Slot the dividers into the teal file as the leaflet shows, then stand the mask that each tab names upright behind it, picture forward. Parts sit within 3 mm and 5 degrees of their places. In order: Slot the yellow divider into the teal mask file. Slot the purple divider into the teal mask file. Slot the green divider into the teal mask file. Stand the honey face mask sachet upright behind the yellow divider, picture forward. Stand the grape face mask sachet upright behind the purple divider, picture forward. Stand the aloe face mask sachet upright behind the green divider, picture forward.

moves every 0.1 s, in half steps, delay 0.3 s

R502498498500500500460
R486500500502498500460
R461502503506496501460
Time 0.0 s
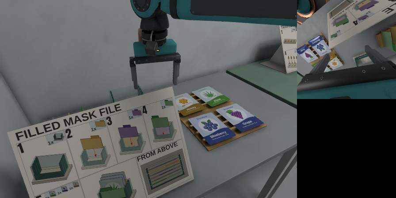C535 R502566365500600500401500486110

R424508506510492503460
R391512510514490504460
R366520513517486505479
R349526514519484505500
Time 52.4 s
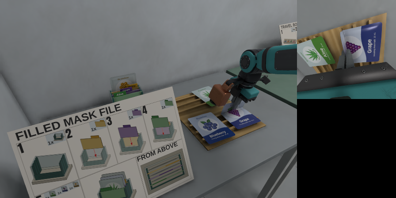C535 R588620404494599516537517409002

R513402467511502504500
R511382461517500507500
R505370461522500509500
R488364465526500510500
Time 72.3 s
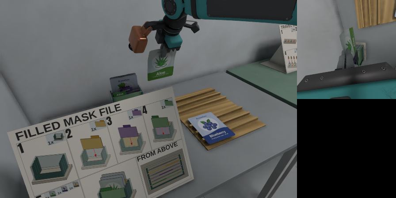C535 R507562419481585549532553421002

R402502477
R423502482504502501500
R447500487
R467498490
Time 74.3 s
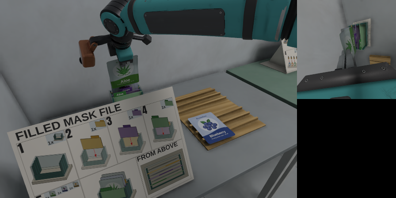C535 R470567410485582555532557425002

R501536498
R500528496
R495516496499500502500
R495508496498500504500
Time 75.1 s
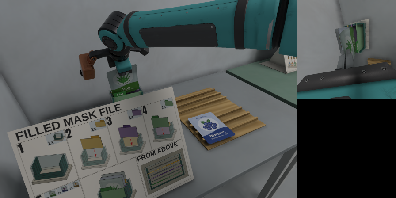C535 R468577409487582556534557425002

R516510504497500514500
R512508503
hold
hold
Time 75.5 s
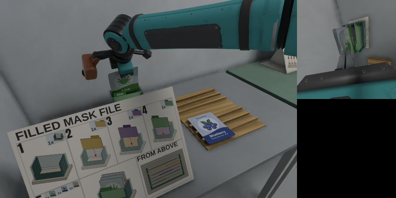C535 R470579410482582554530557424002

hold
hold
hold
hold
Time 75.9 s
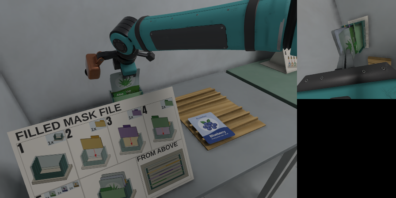C535 R471580410479582553528557423002

R503496497
hold
hold
R501506503491498497500
R500516506479498492500
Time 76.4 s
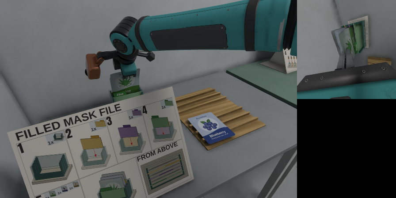C535 R471580410479582553528557423002

R498526512468498488500
R497528514463498486500
R497530514459498485500
R497530514459498484500
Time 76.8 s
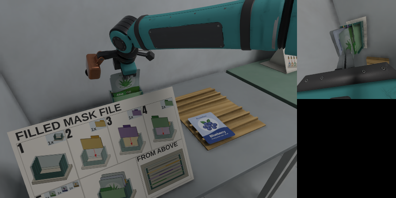C535 R471582411480586548530552420002

R499532515459498484500
R497532514459498484500
R499530514459498484500
R497530512461498485500
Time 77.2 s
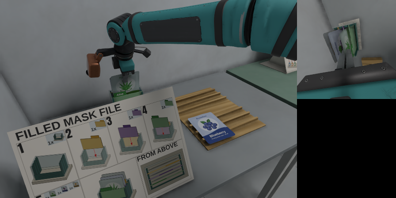C535 R470587414488595527535530411002

R498532510468496487500
R499532508478494491500
R500524504
hold
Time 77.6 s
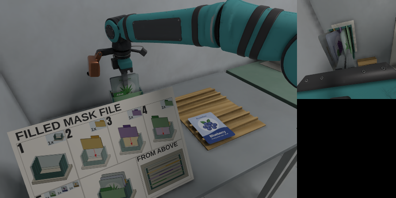C535 R469593416496600505537506407002

R503502499
hold
hold
hold
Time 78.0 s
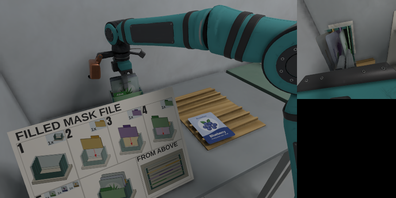C535 R469597417499600498540498408002

R500496504500500500510
R499496508
hold
hold
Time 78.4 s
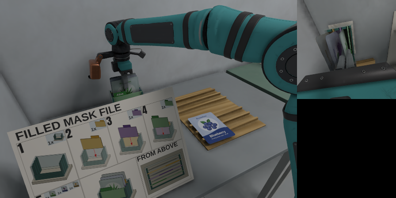C535 R469597417499600498540498408002

hold
hold
hold
hold
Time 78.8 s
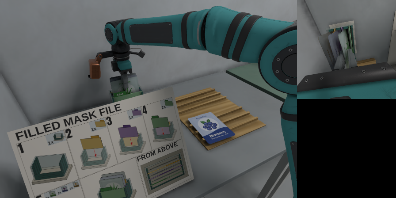C535 R469597418499600497540498408012

hold
R501494498
R501474498
R503448499
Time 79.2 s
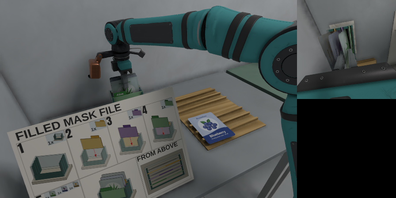C535 R469597418499600498540498408012

R503410497502500501500
R507386490507500503500
R514390467522502510500
R524412440541504516500
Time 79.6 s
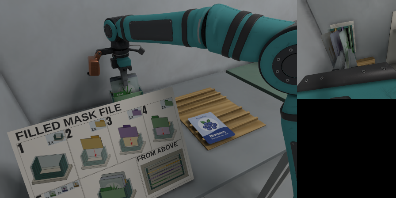C535 R468593418499600498540498408012

R530436419554506521500
R535450413562506524540
R532460416562506523540
R529466421556506522538
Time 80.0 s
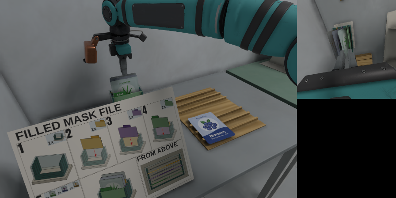C535 R470577413494599512538513408012

R523472434545504517500
R518478451534502513500
R512486473521502508500
hold
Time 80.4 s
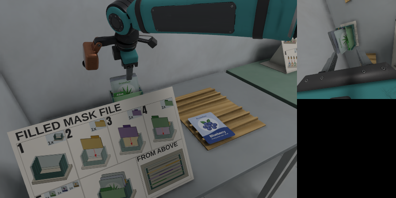C535 R475571401485590540532543416060

R504496495
hold
hold
hold
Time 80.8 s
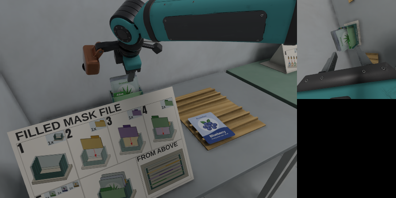C535 R477569395481582554528557423060

hold
hold
hold
hold
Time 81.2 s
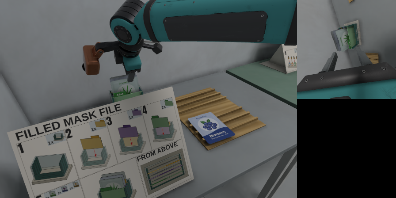C535 R477569395481582554528557423060

hold
hold
hold
hold
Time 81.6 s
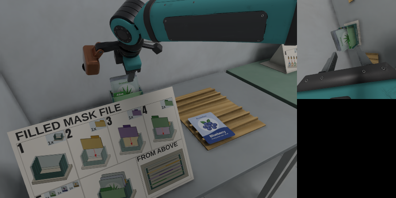C535 R477569395481582554528557423060

done
